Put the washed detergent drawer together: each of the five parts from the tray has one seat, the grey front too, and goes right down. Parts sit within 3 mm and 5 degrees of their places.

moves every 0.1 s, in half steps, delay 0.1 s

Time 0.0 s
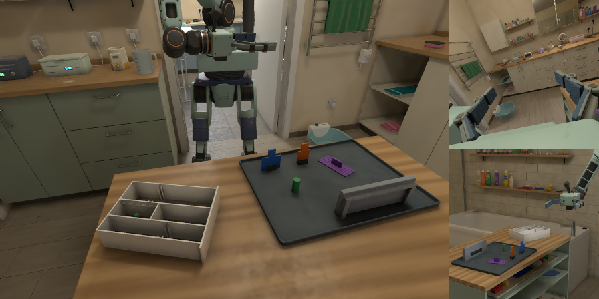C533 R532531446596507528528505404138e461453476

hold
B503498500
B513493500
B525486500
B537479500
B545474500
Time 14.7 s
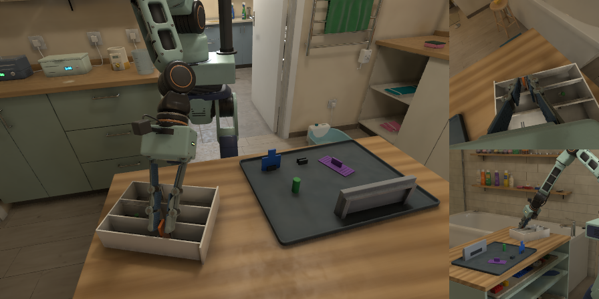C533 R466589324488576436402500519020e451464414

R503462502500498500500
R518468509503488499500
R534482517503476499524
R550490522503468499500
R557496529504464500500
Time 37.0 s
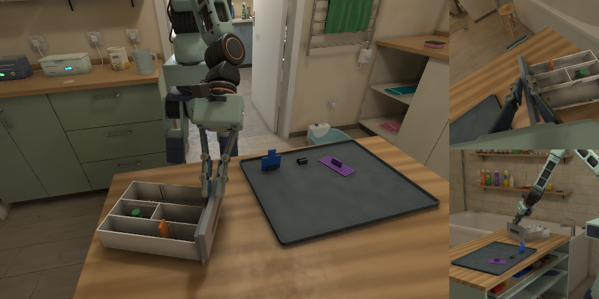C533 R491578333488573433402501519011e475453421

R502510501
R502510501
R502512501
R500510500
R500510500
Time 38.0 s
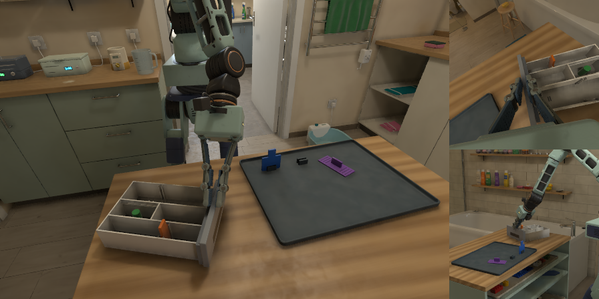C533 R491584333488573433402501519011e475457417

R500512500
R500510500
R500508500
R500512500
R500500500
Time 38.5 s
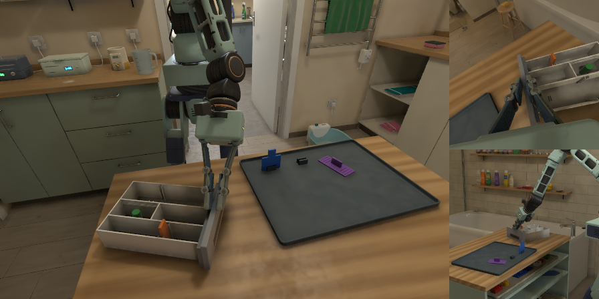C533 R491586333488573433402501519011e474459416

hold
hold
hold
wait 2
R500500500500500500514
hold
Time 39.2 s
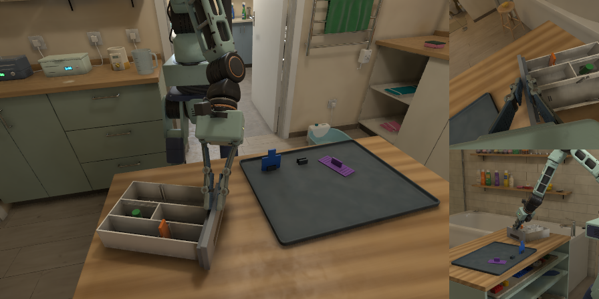C533 R491586333488573433402501519011e474459416

hold
hold
hold
hold
R500488500
R503474502
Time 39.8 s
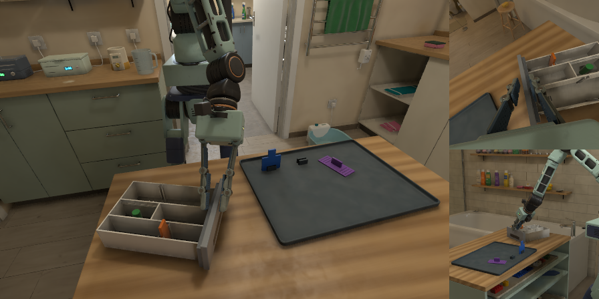C533 R491586333488573433402501519025e474459416

R516474512500496500500
R534484524502490501511
R562494537503484499500
R582500550504480500500
R591502558504478500500
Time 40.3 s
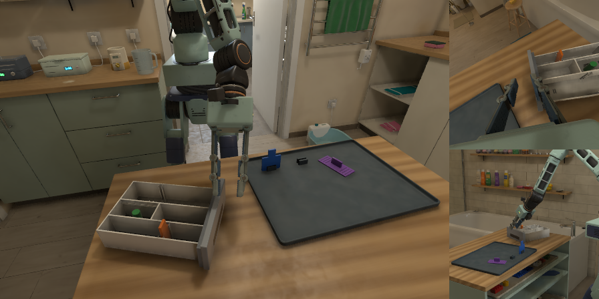C533 R501581339494574433401501510036e476454420

R595504560503478499500
R593506559503478499500
R596508558504476500500
R593508559504478500500
R595510560504478500500
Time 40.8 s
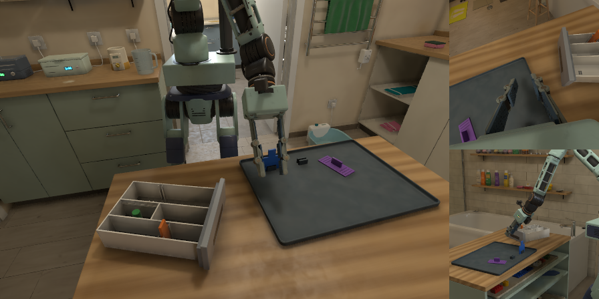C533 R526583355507576436401500489036e484453423

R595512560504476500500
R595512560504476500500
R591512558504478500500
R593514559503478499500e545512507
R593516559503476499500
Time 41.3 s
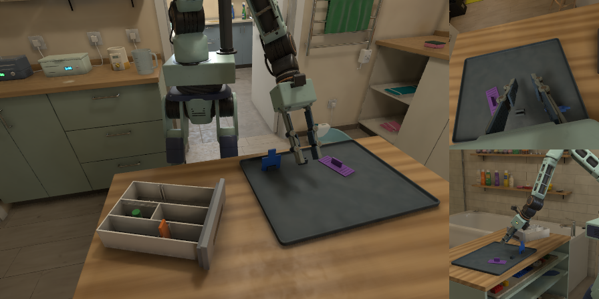C533 R552586371519578441405500469036e494455424

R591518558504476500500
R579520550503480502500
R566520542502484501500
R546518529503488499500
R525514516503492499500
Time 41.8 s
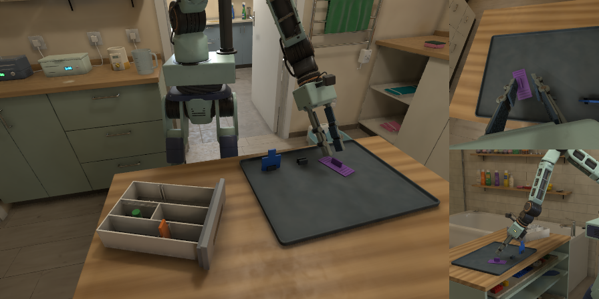C533 R573591384528580447412500452036e506460426

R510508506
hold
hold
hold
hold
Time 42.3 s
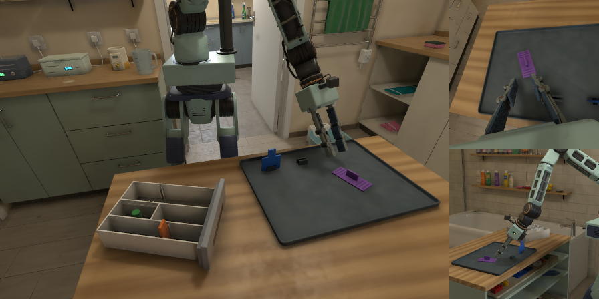C533 R575593386530581449413500450036e507462425

R503496492
R506492480500498500500
R512488463
R514488447
R515494446500498500500
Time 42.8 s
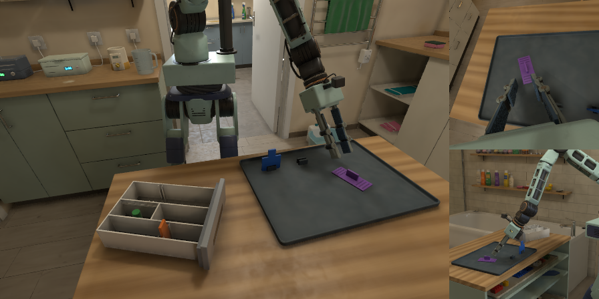C533 R577591380530581449414500449036e507461425

R514502452
R509510468498498499500
R504512486
R502510497
hold
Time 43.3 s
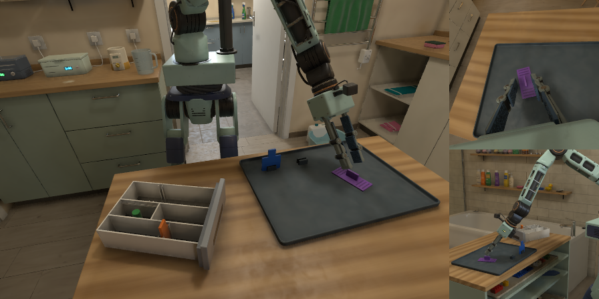C533 R579592371531580449415500448036e508465423

hold
hold
R502512494
R505524489
R506528487
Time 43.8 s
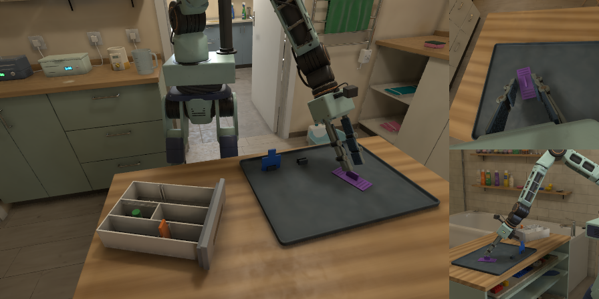C533 R579594370531580449414500448036e508466422

R505524492
R503514495
hold
R500500500
R499500502500500500464
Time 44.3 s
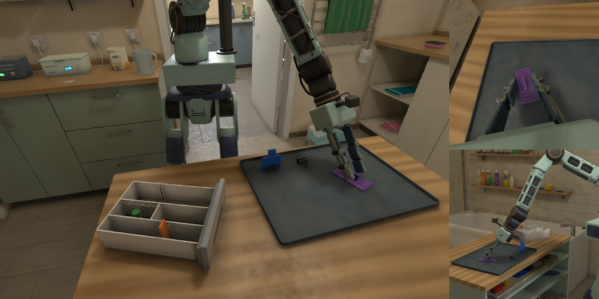C533 R580598368531580449414500448036e510471419

hold
R500500500
hold
hold
hold
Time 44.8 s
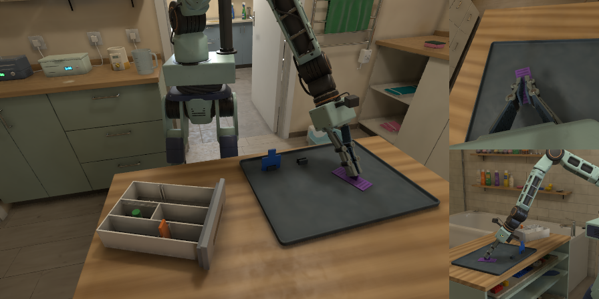C533 R580598368531580449414500448005e509471419

hold
hold
R500490500
R498478499
R485466498500496500500
R467460493501492498500
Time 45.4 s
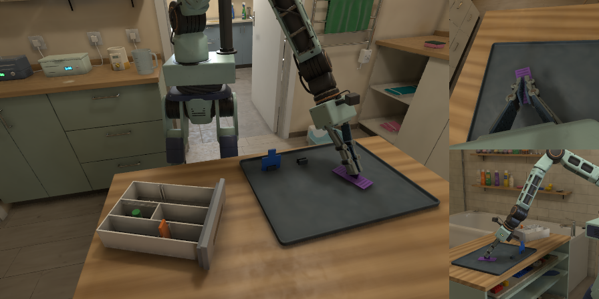C533 R580596368531580449415500448004e509469420

R439456485501486498500
R417458478501484498500
R402466476502482497500
R399472476502482497500
R397476475501482498500
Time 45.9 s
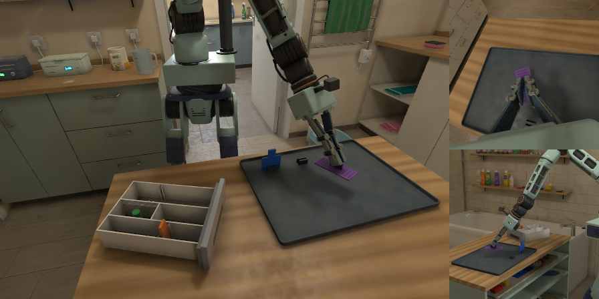C533 R563585364538580453421502438004e489459419

R398476474501482498500
R396480474502482497500
R394482473502482497500
R396484474502482497500
R396486474501482498500
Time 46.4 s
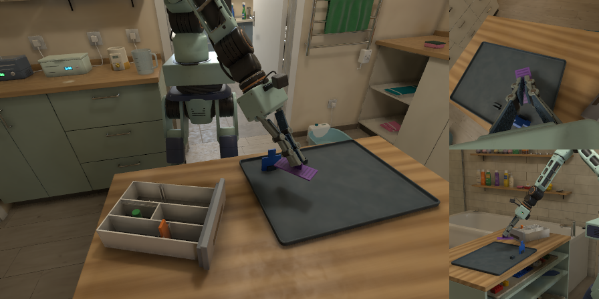C533 R535579357547579461433504426004e457456418

R396488474501482498500
R396490474502482497500
R396490474502482497500e413528518
R396492474502482497500e423532517
R396494474502482497500
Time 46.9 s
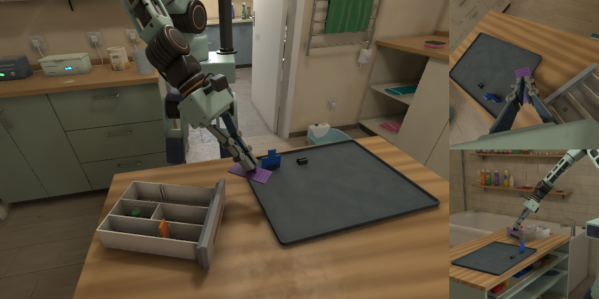C533 R507576350555578471447506416004e432460424

R394496473501482498500
R396496474501484498500
R396498474501484498500
R397502473501482498500
R397506473501482498500e467556489
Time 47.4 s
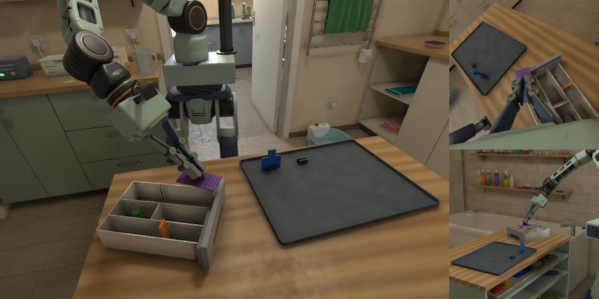C533 R478574344561577482462508408004e419469426

R397510475502482497500e472564485
R397514475503484499500e481570478
R414522479503486499500e490570475
R434528482501488498500
R460528489500490500500
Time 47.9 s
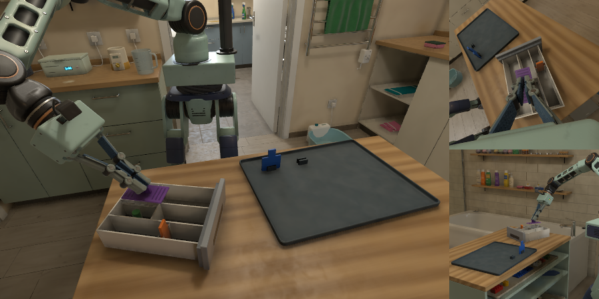C533 R451577337564576493477511403004e412487421

R482524495
R497512498
R500504500500500500500
hold
hold
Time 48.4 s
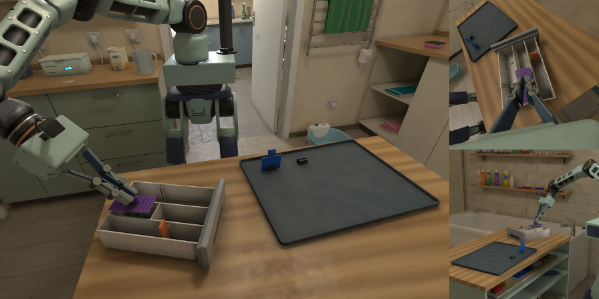C533 R445582336565576496482511402004e413495418

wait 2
R503502499
R504504500
R503506502
R502508501
R500510500
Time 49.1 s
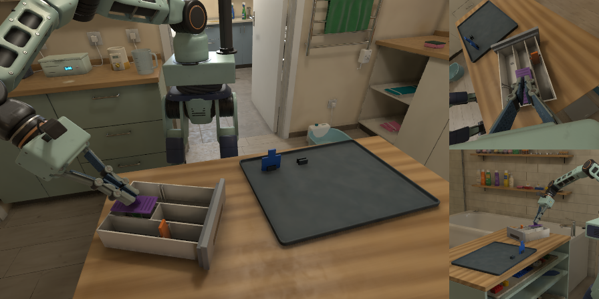C533 R446583336565576497482511402004e413495418

R500510500
R497508498
R493504496
R493502496
hold
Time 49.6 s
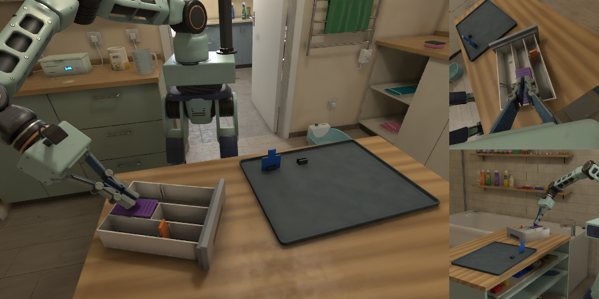C533 R445585335565576496482511402004e413497417

R500504500497500501500
R502506501495500504500
R502508504492500505500
R504506505489500507500
R504506505487500509500
